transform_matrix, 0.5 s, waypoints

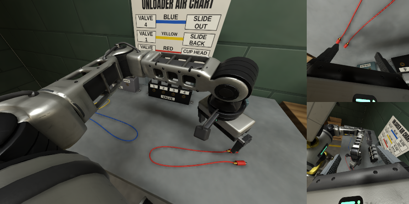R 335 -103 482, -7 89 -45, 87 28 41, 110. L 388 3 101, 29 -15 -95, 48 88 0, 110. Base. Head 35 39. Camera 110 49 388, 63 45 -63, 58 -82 0
right matrix: -0.494 0.867 -0.065 0.335 0.367 0.276 0.888 -0.103 0.788 0.414 -0.455 0.482; gripper: 0.110
left matrix: -0.832 0.475 0.286 0.388 0.450 0.880 -0.154 0.003 -0.325 0.001 -0.946 0.101; gripper: 0.110
base: 0.000 0.000 0.000
head: 0.616 0.687

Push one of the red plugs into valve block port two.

left matrix: -0.669 0.707 0.230 0.406 0.669 0.707 -0.228 -0.036 -0.324 0.001 -0.946 0.076; gripper: 0.031
